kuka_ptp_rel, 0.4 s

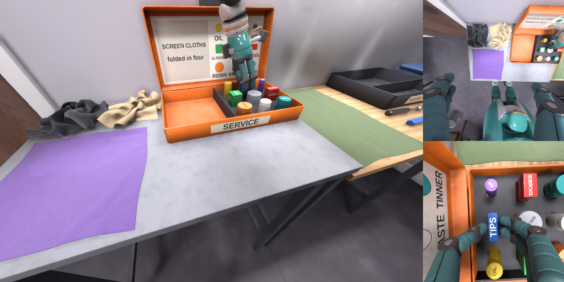R joints 93 32 -101 44 -84 79 29, 611 -245 50, 0 -30 -96, -100 -3 1, 18, tips 0 -18 145, 12 17 146, -12 18 147. L joints 126 49 -75 61 -66 115 -44, 483 147 469, 0 0 -100, 0 -100 0, 126, tips 0 75 145, 12 -74 147, -12 -74 147. Torso joints 484. Base. Head -15 42. Camera 189 -22 227, 72 -19 -67, -26 -97 0

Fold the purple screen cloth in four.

R: PTP_REL {A1 1.33, A2 1.16, A3 0.23, A4 1.59, A5 0.27, A6 1.12, A7 0.34}
R: GRIP(18.7)
